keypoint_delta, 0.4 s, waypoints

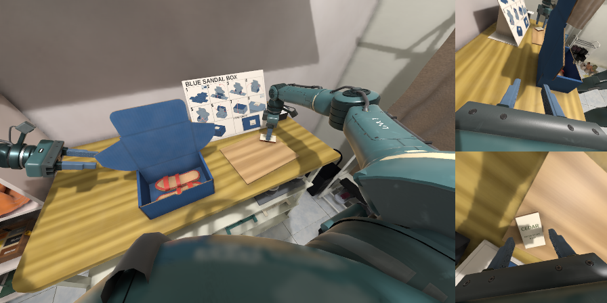R 206 473 604, 0 100 1, -26 1 -97, 70. L -435 365 326, 79 50 36, 43 -2 -90, 44. Base. Head -25 45. Camera 523, 0 71 71, 100 0 0

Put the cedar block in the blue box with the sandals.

R500527499501499500500499500 L500500500 B500500500
